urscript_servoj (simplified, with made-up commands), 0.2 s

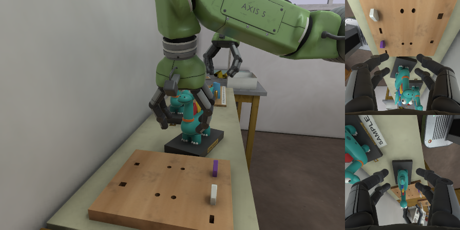R joints -13 -12 85 43 143 141 -28, 506 -23 193, 3 29 -96, -99 11 0, 59, tips 18 -38 147, 18 38 147, -18 38 147, -18 -38 146. L joints 29 -7 75 41 78 -148 -132, 490 342 131, 6 -29 -96, 98 18 0, 59, tips 19 37 146, 18 -37 146, -18 -38 146, -18 38 146. Torso joints 766. Base. Camera 317 756 299, 41 -85 -33, -90 -44 1
right: servoj([-0.2348, -0.2048, 1.4902, 0.7465, 2.4890, 2.4578, -0.4877])
right: rq_move(135)
right: set_thumb([0.018, -0.038, 0.147])
right: set_index([0.018, 0.038, 0.147])
right: set_middle([-0.018, 0.038, 0.147])
right: set_ring([-0.018, -0.038, 0.146])
left: servoj([0.5010, -0.1283, 1.3069, 0.7161, 1.3581, -2.5837, -2.3027])
left: rq_move(136)
left: set_thumb([0.019, 0.037, 0.146])
left: set_index([0.018, -0.037, 0.146])
left: set_middle([-0.018, -0.038, 0.146])
left: set_ring([-0.018, 0.038, 0.146])
set_torso([0.766])
set_base([0.000, 0.000, 0.0000])

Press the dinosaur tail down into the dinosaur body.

right: servoj([-0.2358, -0.2055, 1.4899, 0.7472, 2.4885, 2.4568, -0.4865])
right: rq_move(134)
right: set_thumb([0.019, -0.038, 0.147])
left: servoj([0.4998, -0.1290, 1.3060, 0.7177, 1.3560, -2.5831, -2.3030])
left: rq_move(135)
left: set_thumb([0.019, 0.038, 0.146])
left: set_index([0.018, -0.038, 0.146])
left: set_ring([-0.018, 0.038, 0.147])
